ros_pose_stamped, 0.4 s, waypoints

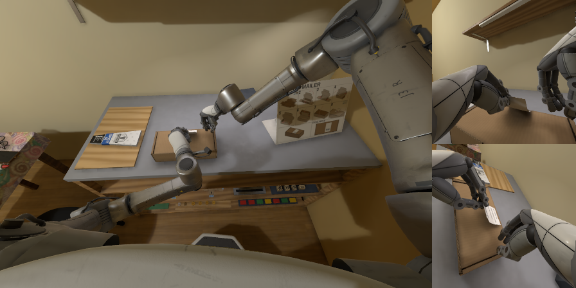R 624 81 950, -7 -5 -100, 58 81 -8, 12, tips 16 36 134, 25 64 135, 7 64 135, -11 65 131. L 575 187 963, 77 2 -64, -46 -68 -57, 0, tips 18 -46 133, 25 -54 135, 6 -53 134, -11 -46 129. Base. Head 5 53. Camera 130 6 1492, 60 5 -80, 9 -100 0
right_pose: {position: {x: 0.6244, y: 0.0811, z: 0.9500}, orientation: {x: -0.305, y: -0.951, z: 0.034, w: 0.026}}
right_gripper: {position: 0.0118}
right_thumb: {thumb_x: 0.0162, thumb_y: 0.0363, thumb_z: 0.1343}
right_index: {index_x: 0.0250, index_y: 0.0643, index_z: 0.1350}
right_middle: {middle_x: 0.0068, middle_y: 0.0643, middle_z: 0.1354}
right_ring: {ring_x: -0.0111, ring_y: 0.0650, ring_z: 0.1314}
left_pose: {position: {x: 0.5748, y: 0.1866, z: 0.9635}, orientation: {x: -0.832, y: 0.358, z: -0.384, w: 0.179}}
left_gripper: {position: 0.0000}
left_thumb: {thumb_x: 0.0179, thumb_y: -0.0460, thumb_z: 0.1325}
left_index: {index_x: 0.0248, index_y: -0.0535, index_z: 0.1347}
left_middle: {middle_x: 0.0058, middle_y: -0.0531, middle_z: 0.1338}
left_ring: {ring_x: -0.0112, ring_y: -0.0463, ring_z: 0.1292}
base: {forward: 0.0000, left: 0.0000, turn_left: 0.000}
head: {pan: 0.089, tilt: 0.921}

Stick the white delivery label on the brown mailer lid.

right_pose: {position: {x: 0.6228, y: 0.1570, z: 0.9356}, orientation: {x: -0.305, y: -0.951, z: 0.034, w: 0.025}}
right_gripper: {position: 0.0114}
right_thumb: {thumb_x: 0.0163, thumb_y: 0.0363, thumb_z: 0.1344}
right_index: {index_x: 0.0245, index_y: 0.0637, index_z: 0.1346}
left_pose: {position: {x: 0.5579, y: 0.1849, z: 0.9295}, orientation: {x: -0.832, y: 0.358, z: -0.384, w: 0.178}}
left_thumb: {thumb_x: 0.0120, thumb_y: -0.0704, thumb_z: 0.1204}
left_index: {index_x: 0.0189, index_y: -0.0299, index_z: 0.1210}
left_middle: {middle_x: 0.0061, middle_y: -0.0477, middle_z: 0.1307}
left_ring: {ring_x: -0.0112, ring_y: -0.0470, ring_z: 0.1292}
base: {forward: 0.0001, left: 0.0000, turn_left: 0.000}
head: {pan: 0.091, tilt: 0.920}
